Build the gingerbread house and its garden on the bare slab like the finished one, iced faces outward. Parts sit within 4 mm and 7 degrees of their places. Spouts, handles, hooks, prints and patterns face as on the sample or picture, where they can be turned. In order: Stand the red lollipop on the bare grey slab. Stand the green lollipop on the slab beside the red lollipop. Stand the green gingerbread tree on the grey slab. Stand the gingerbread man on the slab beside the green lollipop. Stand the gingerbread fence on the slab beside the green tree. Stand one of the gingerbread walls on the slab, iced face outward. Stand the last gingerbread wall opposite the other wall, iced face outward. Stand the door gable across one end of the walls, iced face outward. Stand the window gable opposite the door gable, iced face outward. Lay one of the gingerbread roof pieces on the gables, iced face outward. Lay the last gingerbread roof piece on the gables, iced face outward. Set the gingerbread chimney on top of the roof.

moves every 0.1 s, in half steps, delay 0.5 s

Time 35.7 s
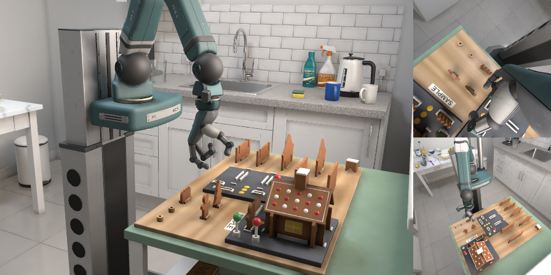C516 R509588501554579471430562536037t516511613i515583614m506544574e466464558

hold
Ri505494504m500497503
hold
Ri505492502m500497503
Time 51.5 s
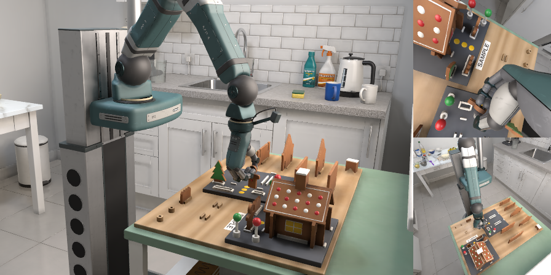C516 R534600509541580544444560443001t508519616i519535606m505536602e483477548

hold
R499506497499498497500
R498514495497496497500
R497518497
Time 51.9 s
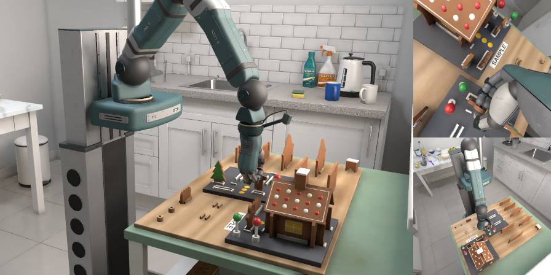C516 R538603512534580550455560434001t508519616i519535606m505536602e486479548

R499518497
R500512500
hold
hold
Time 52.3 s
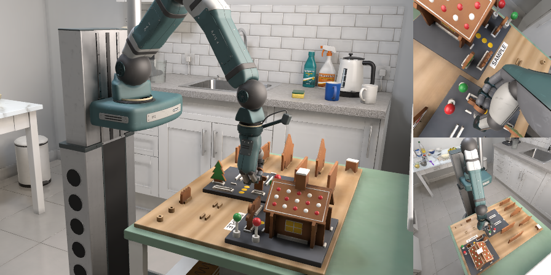C516 R538603512534580549456560433001t508519616i519535606m505536602e486479548

Rt500502499
Rt500501500i500499500
R500498500t500499502i500501500
Rt500499504i501503501
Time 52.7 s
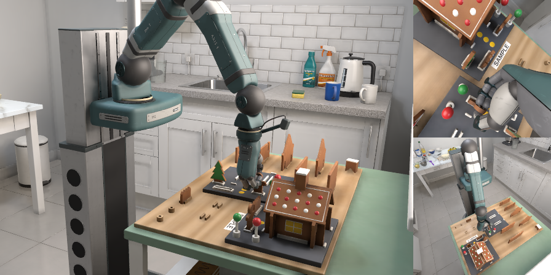C516 R537607511534580549457560433001t508519616i519535606m505536602e487480547

R500498500t500497504i501505502
R500496500t502484507i501528505m500501487
R500488500t504482505i499542510m501504479
R500476500t504487502i497533507m501505481
R500460500t505497499i496521502m500506488
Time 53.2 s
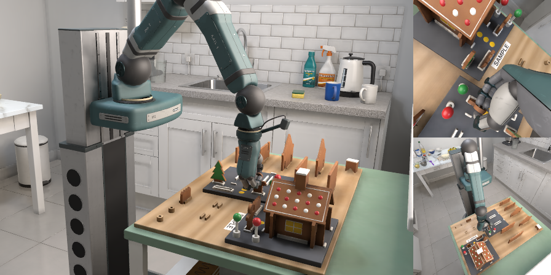C516 R537606512534580549457560433002t507518617i519535606m505536602e487480547

R500450500t504503499m500503495
R500452500t503505498i498505499m500502497
R500466500t501506494m500502497
R500482500t500507490
